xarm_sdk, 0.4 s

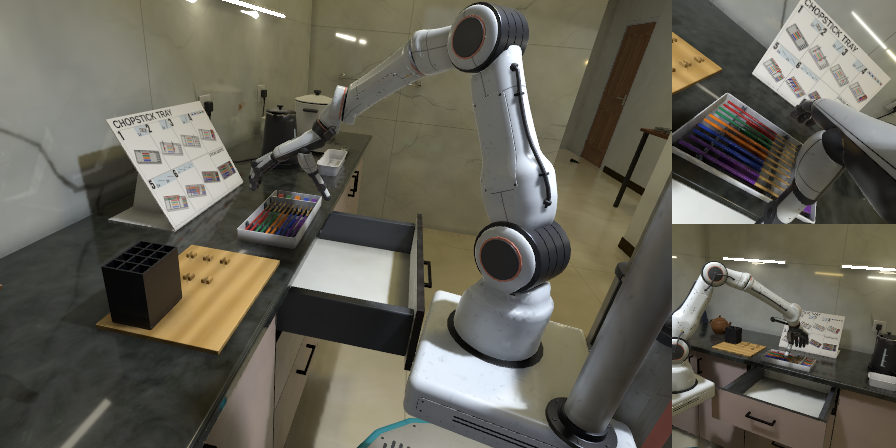R 634 -253 923, 0 0 -100, 98 21 0, 136, tips 21 -41 160, 30 173 160, 6 174 161, -18 174 156, -40 167 131. Base. Camera 162 647 1309, 31 -85 -42, -92 -37 9
arm.set_servo_cartesian([634.1, -253.0, 923.5, -179.8, 0.0, 102.0])
arm.set_gripper_position(850)
arm.move_thumb(21.0, -41.4, 160.4)
arm.move_index(29.8, 172.6, 159.7)
arm.move_middle(6.0, 173.5, 160.8)
arm.move_ring(-17.9, 173.8, 155.7)
arm.move_little(-40.1, 166.6, 130.7)
base.move(0.0, 0.0, 0.0)

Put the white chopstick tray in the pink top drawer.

arm.set_servo_cartesian([635.4, -257.7, 898.5, -179.8, 0.0, 102.0])
arm.move_thumb(21.0, -41.3, 160.4)
arm.move_index(29.7, 173.1, 159.5)
arm.move_middle(6.0, 173.6, 160.7)
arm.move_ring(-17.9, 173.4, 155.8)
arm.move_little(-40.7, 169.5, 127.4)
base.move(0.1, 0.0, 0.0)
